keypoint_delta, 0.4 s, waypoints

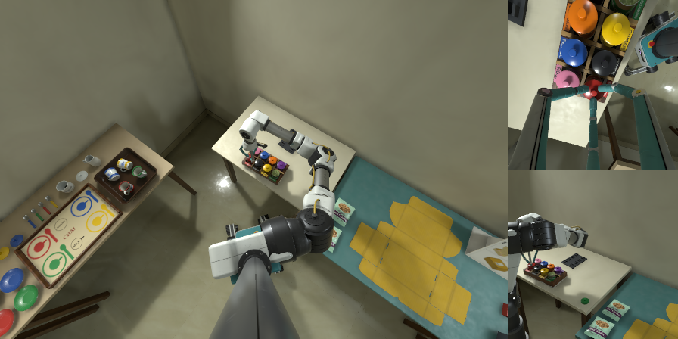R -24 1050 489, 0 100 0, -71 0 -71, 21, tips 0 -16 199, 15 9 198, -14 9 198. Base. Camera 1142, 0 93 36, 100 0 0

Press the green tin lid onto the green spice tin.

R546469465509501509492501492t500493501i505503501m494503501 B500500500
